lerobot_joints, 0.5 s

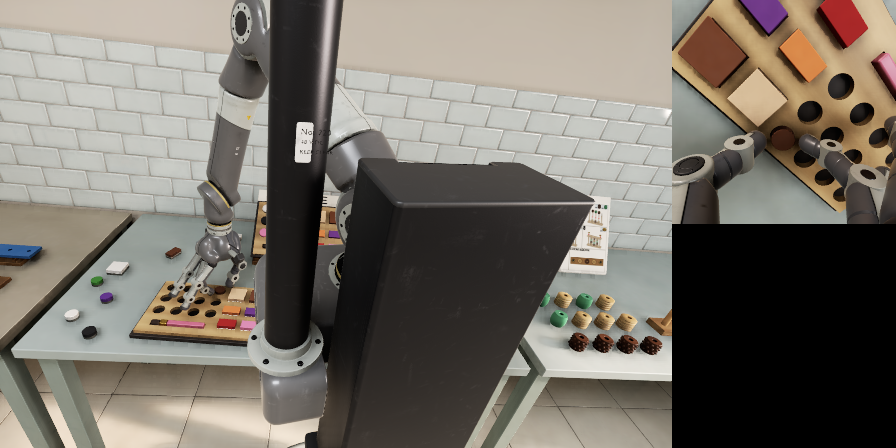R joints -28 49 5 114 -9 19 -90, 448 267 46, -2 4 -100, -51 86 5, 35, tips 0 -31 175, 30 110 168, 0 27 178, -30 113 167. Torso joints 879. Base. Camera -347 206 689, 84 -27 -48, -24 -96 11
{"j1.pos": -28.3, "j2.pos": 49.5, "j3.pos": 5.2, "j4.pos": 114.0, "j5.pos": -8.6, "j6.pos": 19.2, "j7.pos": -90.3, "grip.pos": 23, "thumb_x.pos": 0.0, "thumb_y.pos": -31.5, "thumb_z.pos": 175.2, "index_x.pos": 30.3, "index_y.pos": 110.2, "index_z.pos": 167.6, "middle_x.pos": 0.0, "middle_y.pos": 27.0, "middle_z.pos": 178.4, "ring_x.pos": -30.3, "ring_y.pos": 113.2, "ring_z.pos": 166.7, "t1.pos": 879.1, "forward.pos": 0.0, "left.pos": 0.0, "turn_left.pos": 0.0}

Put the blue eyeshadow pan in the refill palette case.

{"j1.pos": -22.0, "j2.pos": 43.6, "j3.pos": 4.0, "j4.pos": 122.9, "j5.pos": -3.7, "j6.pos": 15.7, "j7.pos": -91.0, "grip.pos": 26, "thumb_x.pos": 0.0, "thumb_y.pos": -33.1, "thumb_z.pos": 176.4, "index_x.pos": 30.3, "index_y.pos": 124.0, "index_z.pos": 157.6, "middle_x.pos": 0.0, "middle_y.pos": 30.0, "middle_z.pos": 178.4, "ring_x.pos": -30.3, "ring_y.pos": 123.8, "ring_z.pos": 157.8, "t1.pos": 879.9, "forward.pos": 0.0, "left.pos": 0.0, "turn_left.pos": 0.0}
